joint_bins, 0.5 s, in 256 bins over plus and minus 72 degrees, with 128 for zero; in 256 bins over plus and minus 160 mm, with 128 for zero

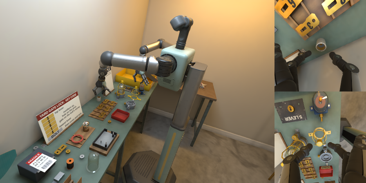R joints 94 44 -102 128 -81 -4 -13, 400 -182 182, -1 0 -100, -99 -11 1, 42, tips 0 -31 145, 23 98 133, 0 29 146, -23 98 133. L joints 88 21 -116 76 -55 -1 29, 629 122 77, 16 -8 -98, 47 88 0, 50, tips 0 35 145, 23 -103 129, 0 -33 147, -23 -100 131. Torso joints 876. Base. Camera -190 1159 824, 35 -82 -46, -87 -47 16

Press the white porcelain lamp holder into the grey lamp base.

128 128 128 128 128 128 128 86 128 128 128 128 127 129 128 128 128 128 127 129 127 127 127 127 129 127 127 102 128 128 128 128 128 128 128 128 128 128 128 128 128 128 128 128
